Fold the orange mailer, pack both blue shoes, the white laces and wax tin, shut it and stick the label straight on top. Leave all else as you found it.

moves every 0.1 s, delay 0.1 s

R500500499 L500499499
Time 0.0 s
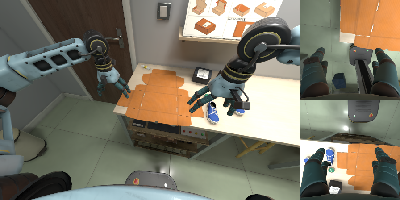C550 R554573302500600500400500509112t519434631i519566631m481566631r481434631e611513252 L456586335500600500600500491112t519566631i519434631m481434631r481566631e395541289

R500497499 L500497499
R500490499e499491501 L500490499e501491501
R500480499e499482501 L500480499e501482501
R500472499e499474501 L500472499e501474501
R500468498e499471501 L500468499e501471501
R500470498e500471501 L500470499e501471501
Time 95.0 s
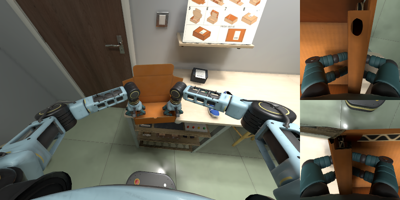C550 R535641338500600500400500494004t519487607i519507608m481507607r481488608e589568286 L477641337500600500400500493006t518513609i519491608m481491608r481513609e414581294

Lt500491493i500513489m500512490r500486488
Lr500486489
Lt500492494
hold
hold
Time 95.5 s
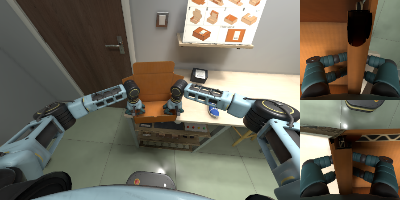C550 R535638338499600500400499494004t519487607i519507608m481507607r481488609e590566287 L477638337500600500400500493003t519512608i519493608m481492608r481512608e413580294

hold
B506494500
B515483500
R501501500500498500500i500487488 B526471500
Rr500515487 B534463499
B540458499
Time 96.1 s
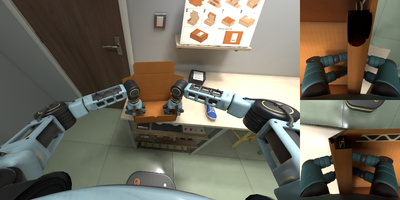C550 R536638339500600500400500494004t519487607i519507608m481507607r481488609e589567287 L478638338500600500400500493003t519512608i519493608m481492608r481512608e413580294

B541456499
B537459499
B530466499
L499498497 B521477499
B511489500
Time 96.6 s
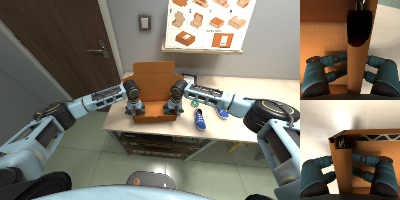C550 R534638338499600500400499494004t519487607i519506608m481507607r481488609e587566285 L476638337499600500400499493003t519512608i519493608m481492608r481512608e411580292

hold
hold
hold
hold
hold
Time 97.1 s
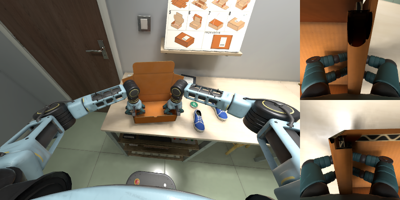C550 R535638338500600500400500494004t519487607i519506608m481507607r481488609e591566287 L477638338500600500400500493003t519512608i519493608m481492608r481512608e414580295

R500503501500503500500m500490491 L500501507500503500500i500512489m500511492
R497504502500506500500 L498503512500505500500
R496506503500509500500 L498504518500508500500
R496508504500509499500 L499505521500509500500
R497509503500508499500m500489490 L499505522500510500500
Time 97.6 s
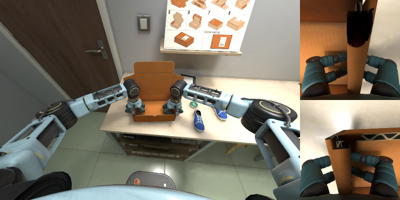C550 R534640339499600499400499503004t519486608i519506608m481508608r481488608e588568288 L476640342500600499400500499003t519512608i519493608m481492608r481512609e416579296

R497510503501506499500 L499506521501509500500
R498511501 L500510516501507500500
R498512501 L500513512501505500500
R499510499 L500512506
R499506499500499499500
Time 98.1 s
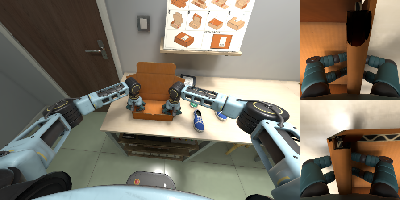C550 R533644341499600500400499510004t519487607i519506608m481507608r481488609e586569288 L476643348499600500400499508003t519512608i519493608m481492608r481512609e420579297

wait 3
Rt500504497i500490491m500492493r500512491 L500501500t500494496i500510491m500508494r500489491
R500501498t500501499i500496497m500497498r500504497 L500500500t500498499i500504497m500503498r500496497
R500500498t500499500i500501500m500501500r500499500 L500499500t500501500i500499500m500499500r500501500
Rt500497500i500503500m500503500r500497500 Lt500503500i500497500m500497500r500503500
R500499499t500495500i500505500m500505500r500496500 L500498499t500505500i500495500m500495500r500505500
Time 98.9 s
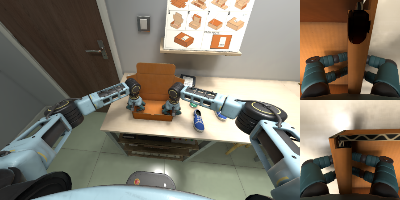C550 R533644341500600500400500510006t519486608i519508608m481508608r481486609e586570288 L476644350500600500400500509005t519513609i519492608m481491608r481513609e420580298

R500496499500499500500t500487504i500520502m500519502r500486502 L500495499t500514503i500481502m500481502r500515502
R500480499t500490503m500517502 L500479499t500512502i500483502m500483502r500513502
R500462499i500513502m500512502r500492502 L500462499t500507501i500488502m500488502r500508501
R500447499i500504501 L500447498m500496501
R500440498e507472503 L499440498
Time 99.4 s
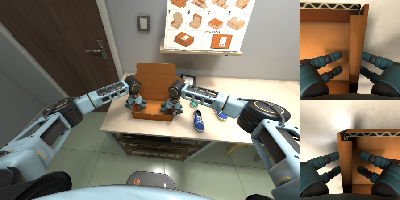C550 R533639340500600500400500509036t519474611i519526611m481525610r481474611e587568288 L476639349500600500400500509036t519527611i519475610m481475610r481526611e419578297

R501438499 L500438498
R500441499 L500441499
R500457499 L500457499
R500475499 L500475499
hold
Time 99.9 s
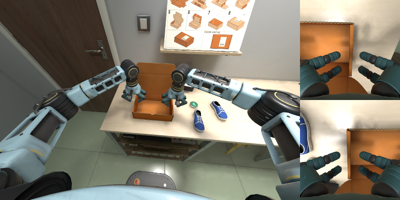C550 R533617341500600500400500509037t519473611i519526611m481526611r481473611e590558289 L476617349500600500400500508037t519526611i519474611m481474611r481526611e418571300

hold
R500499499
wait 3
L499499498
hold
hold
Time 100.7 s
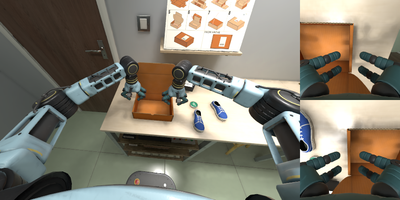C550 R533615341500600500400500509037t519473611i519526611m481526611r481473611e590557289 L476614349499600500400499509037t519526611i519474611m481474611r481526611e418570300

L499499498
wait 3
Lt500501501r500501501
Lt500505507i500495507m500495507r500505507
Lt500517516i500483516m500483516r500517516
Lt500529518i500470519m500469519r500530519
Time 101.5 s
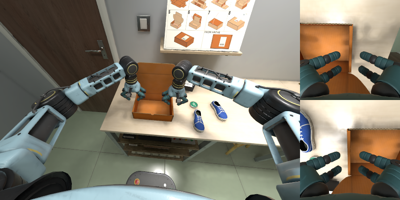C550 R533615341500600500400500509037t519473611i519526611m481526611r481473611e590557289 L475614349499600500400499509040t519528613i519472612m481472612r481528613e417570300

Lt500532512i500470514m500470514r500529514
Li500481506m500481506
Li500487501m500488501r500513501
hold
Lt500501500r500504499
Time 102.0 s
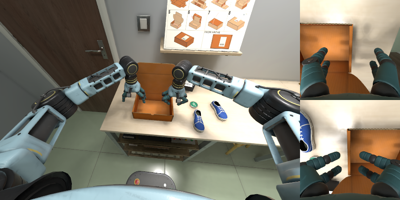C550 R533615341500600500400500509037t519473611i519526611m481526611r481473611e590557289 L476614349499600500400499509111t519565631i519438632m481438632r481562632e417570300

Ri500501500
Rt500495506i500505506m500505506r500495506
Rt500483516i500518516m500518516r500483516
Rt500471519i500530519m500531519r500470519
Rt500468512i500529514m500530514r500471513
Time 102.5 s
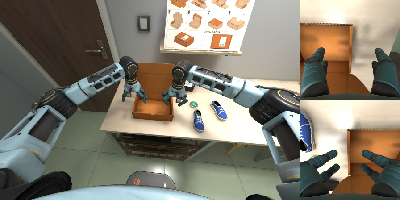C550 R533615341500600500400500509060t519461623i519537622m481537622r481463622e590557289 L476614349499600500400499509112t519566631i519434631m481434631r481566631e417570300

Rm500519506r500481506
Rt500490500i500513501m500512501r500487501
hold
hold
R526497497t500506501i500494500m500494500r500506500 L492494496500510499500t500494500i500506500m500506500r500494500
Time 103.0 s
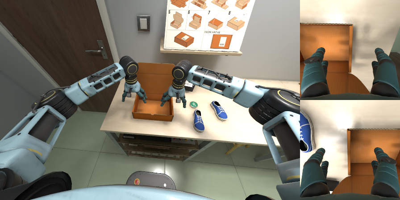C550 R533615341500600500400500509112t519434631i519565631m481565631r481434631e590557289 L476614349499600500400499509112t519566631i519434631m481434631r481566631e417570300

R552494496500501500500t500513500i500488500m500488500r500512500 L484488494500520497500t500488500i500512500m500512500r500488500e482491495
R574492495m500489500 L477483491500528496500t500489500r500488500e474490491
R582492496t500501500i500498500m500497500r500502500 L475481489501531496500t500489499i500510499m500510499r500489499
R581497506500501500500t500505501i500491501m500490501r500509501 L474482489501532497500t500489500i500510500m500510500r500489500
R576504520500502499500t500503500i500499500m500498500r500501500 L473482490501532497500t500489500i500511500m500510500r500488500
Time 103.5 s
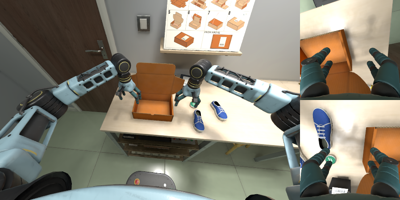C550 R554613340499600500400499509096t519444631i519556632m481555631r481444632e601556281 L469610346503600500407503536087t519551631i519447631m481448631r481551631e410567298

R563514539t500508500i500492501m500492501r500508501 L473482491501532497500t500495500i500510500m500510500r500495500
R548521551t500510500i500487501m500487501r500513501 L473481491501532496500t500496500i500504500m500503500r500495500
R529519543t500498500i500501499m500503499r500499499 L474480491502533496500i500504500m500504500
R514512526 L474479490502533497500t500497500i500503500m500503500r500495500
Ri500508498 L475478489502532497500t500494500i500510500m500510500r500490500
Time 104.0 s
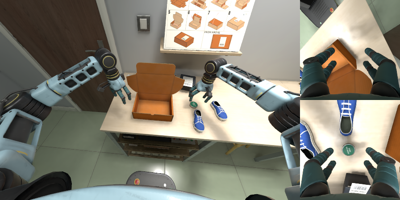C550 R576618354499600499401499511080t519451632i519547632m481547632r481453633e601558281 L459603343508600500431506572068t519542631i519457631m481457632r481542631e401564292

Rt500497499r500496499 L476477489503532497500t500498500i500503500m500502500r500497500
L477477490503532496500t500501500i500499500m500499500r500502500
L477477491503532496500
L477477491503532496500
L477476491504532496500
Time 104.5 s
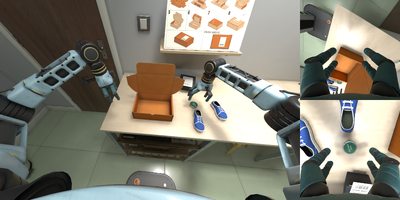C550 R576619356500600500401500511090t519447631i519553631m481553631r481447631e599558283 L450594340513599499469505595064t519540631i519460631m481460632r481540631e393561287

L478476491505532496500
L479477491505531497500
L485483493504523498500
hold
hold
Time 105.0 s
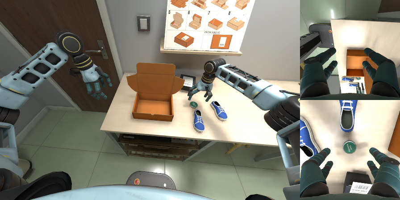C550 R576619356500600500401500511090t519447631i519553631m481553631r481447631e599558283 L442586337517598499507500600065t519541631i519459631m481460632r481540631e388558282

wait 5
R500499499
hold
hold
R500518499500501500500t500513500i500488500m500488500r500511500e495504504
R501537500
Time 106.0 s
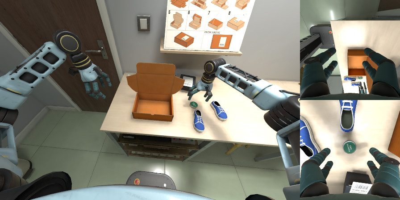C550 R576619356500600500401500511090t519447631i519553631m481553631r481448631e599558283 L442585337517598499510500600065t519541631i519459631m481460632r481540631e388558281

R502549500t500512500i500488500m500488500r500511500
R502548500t500512500i500488500m500488500r500511500
R501539499t500512500i500488500m500488500r500512500
R500529498t500512500i500488500m500488500r500512500
R500518498t500512500i500488500m500488500r500512500
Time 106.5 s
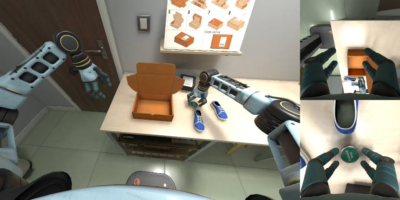C550 R577635356500600499401500512049t519469631i519534631m481534631r481465631e596564284 L442585337517598499510500600065t519541631i519459631m481460632r481540631e388558281

Rt500511500i500488500m500488500r500512500
Rt500501500i500495500m500495500r500506500
Rt500503498i500495498m500493498r500506498
Rt500508497i500489496m500486495r500512496
Rt500511497i500485496m500483495r500516495
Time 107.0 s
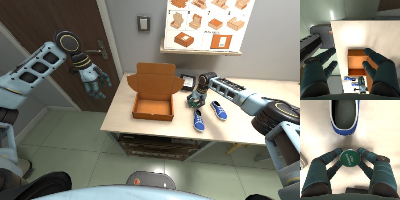C550 R577638357500600500401500512035t519475631i519526631m481527631r481473632e596566284 L442585337518598499510500600065t519541631i519459631m481460632r481540631e388558282

Ri500486496
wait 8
R500479499
R500458497
R497439491
R493434481e521471490
R485442467500499500500 Le500498500
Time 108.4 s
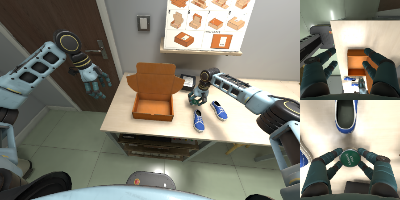C550 R576629356500600500401500512033t519476630i519525631m481527631r481474631e598562282 L442585337517598499510500600065t519541631i519459631m481460632r481540631e388558281

R477455456
R463470454499498501500
R451481459
R439490472
R432495483
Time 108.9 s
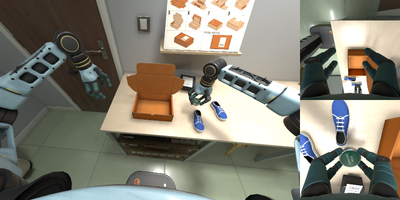C550 R566613342500600501401500510033t519476630i519525631m481527631r481474631e607555277 L442585337517598499510500600065t519541631i519459631m481460632r481540631e387558281

R428499491
R427501495
R427501496
R427501496e452501528
R427501496e450499525
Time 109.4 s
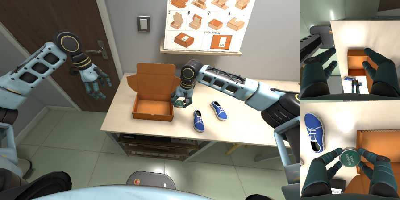C550 R539612338500600500401500510033t519476630i519525631m481527631r481474631e595557286 L442585337517598499510500600065t519541631i519459631m481460632r481540631e388558281

R427501496
R427501497
R431501497
R450501497
R472500497
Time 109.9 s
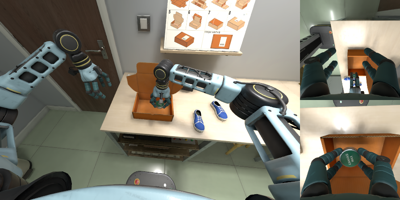C550 R511612337500600499401500510033t519476630i519525631m481527631r481474631e574556295 L442585337517598499510500600065t519541631i519459631m481460632r481540631e388558281

hold
hold
hold
R500499499
R500503499
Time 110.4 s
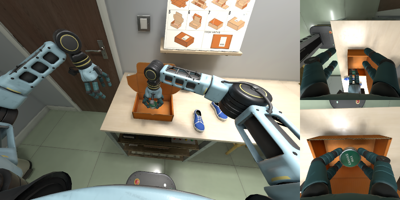C550 R504613337500600500401500510033t519476630i519525631m481527631r481474631e568557296 L442585337517598499510500600065t519541631i519459631m481460632r481540631e388558281

R501522499501499500500
R503544498
R504558498
R503560498e495525496 L501499499
R502550499
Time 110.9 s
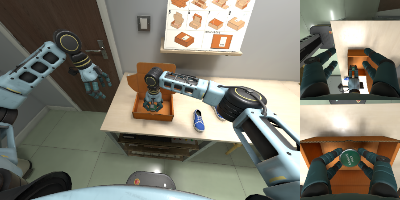C550 R504625337500600500400500509033t519476630i519525631m481527631r481474631e568564295 L442585337517598499510500600065t519541631i519459631m481460632r481540631e388558281

R501538499
R501523499
hold
hold
R501501498
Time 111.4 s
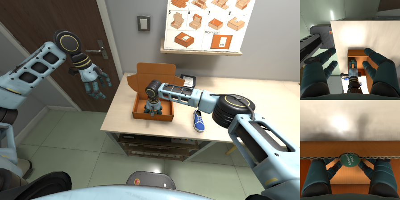C550 R504638337500600500400500509033t519476630i519525631m481527631r481474631e566568294 L442585337518598499510500600065t519541631i519459631m481460632r481540631e388558281

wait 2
Rt499507498i501490497m501487497r501511497
R501496498t500502499i500497499m500496499r500504499
R501478497t500499500i500501500m500501500r500499500
R501457496t500497500i500503500m500503500r500497500
R505440496t500495500i500505500m500505500r500495500
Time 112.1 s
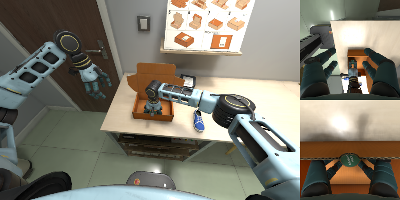C550 R504637337500600500400500509036t519475630i519527631m481528631r481473631e567567294 L442585337518598499510500600065t519541631i519459631m481460632r481540631e388558281

R512436495t500482500i500517500m500517500r500483500 L501499498500500500500
R529446497t500472501i500527500m500527500r500473500e527473499
R546461499t500475501i500527500m500525500r500474500
R561477502t500484500
R568488502r500492499
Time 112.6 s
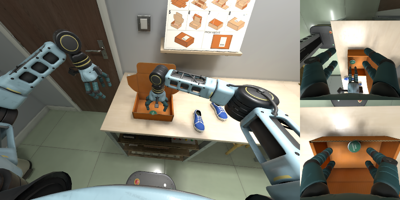C550 R511616336500600501400500509087t519448632i519551631m481552632r481449632e576558294 L442585337518598498510500600065t519541631i519459631m481460632r481540631e388558281

R571494503i500503500
R571497502
R571498503
R572499503e539495475
R572499503
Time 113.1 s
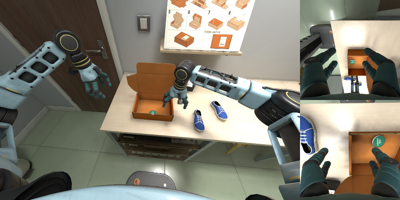C550 R537612337499600501400499509102t519441631i519559631m481559631r481441631e595556286 L442585337518598498510500600065t519541631i519459631m481460632r481540631e388558281

R571500501
R568502492
R563506481
R552511465500501499500
R539515454
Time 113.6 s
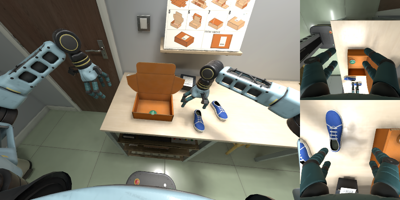C550 R564613337499600501400499509102t519441631i519559631m481559631r481441631e609555274 L442585337518598498510500600065t519541631i519459631m481460632r481540631e388558281

R523512461
R511508475
R503503489499501500500
hold
hold
